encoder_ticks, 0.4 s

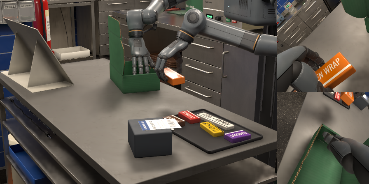R joints 53 49 -64 101 76 -64 -22, 542 -89 910, -4 -26 -96, 18 95 -26, 28, tips 58 103 74, 33 142 97, 6 153 101, -21 141 102. L joints 12 47 -25 122 26 -82 45, 535 236 964, -8 1 -100, -100 -3 8, 46, tips 17 -15 124, 26 -77 124, 6 -77 125, -15 -76 121. Torso joints 727. Base. Camera 1140 1725 1404, -29 -91 -30, -95 31 -1
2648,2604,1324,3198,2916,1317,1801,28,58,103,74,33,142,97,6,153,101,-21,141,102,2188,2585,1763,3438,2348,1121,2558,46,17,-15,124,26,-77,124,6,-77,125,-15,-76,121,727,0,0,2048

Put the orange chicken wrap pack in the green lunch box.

2663,2528,1298,3203,2840,1313,1921,27,58,104,74,33,142,97,6,153,101,-22,143,99,2187,2586,1764,3439,2349,1120,2558,31,17,-23,123,26,-72,124,6,-74,124,-15,-74,121,727,0,0,2048
